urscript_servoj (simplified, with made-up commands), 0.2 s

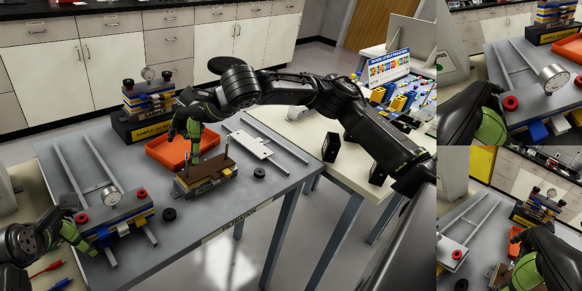R joints 105 18 -80 92 69 -87 88, 534 25 158, 5 25 -97, 99 -16 1, 62, tips 15 -6 125, 15 99 126, 6 44 74, -10 40 66, -21 39 59. L joints 69 58 -58 84 95 -59 20, 576 268 23, -8 -50 -86, -99 15 0, 70, tips 15 12 123, 15 -104 124, 7 -43 74, -10 -40 66, -22 -39 59. Torso joints 247. Camera 127 369 564, 52 -61 -59, -72 -69 7
right: servoj([1.8320, 0.3057, -1.3936, 1.6053, 1.1960, -1.5186, 1.5351])
right: rq_move(90)
right: set_thumb([0.015, -0.006, 0.125])
right: set_index([0.015, 0.099, 0.126])
right: set_middle([0.006, 0.044, 0.074])
right: set_ring([-0.010, 0.040, 0.066])
right: set_little([-0.021, 0.039, 0.059])
left: servoj([1.2001, 1.0151, -1.0162, 1.4693, 1.6580, -1.0259, 0.3503])
left: rq_move(68)
left: set_thumb([0.015, 0.012, 0.123])
left: set_index([0.015, -0.104, 0.124])
left: set_middle([0.007, -0.043, 0.074])
left: set_ring([-0.010, -0.040, 0.066])
left: set_little([-0.022, -0.039, 0.059])
set_torso([0.247])

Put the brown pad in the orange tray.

right: servoj([1.8723, 0.3698, -1.4255, 1.6448, 1.2373, -1.6047, 1.4406])
right: set_thumb([0.015, -0.005, 0.124])
right: set_index([0.015, 0.100, 0.125])
right: set_little([-0.021, 0.039, 0.060])
left: servoj([1.1990, 1.0153, -1.0162, 1.4686, 1.6582, -1.0252, 0.3492])
left: set_thumb([0.015, 0.013, 0.123])
left: set_middle([0.007, -0.043, 0.075])
left: set_little([-0.021, -0.039, 0.059])
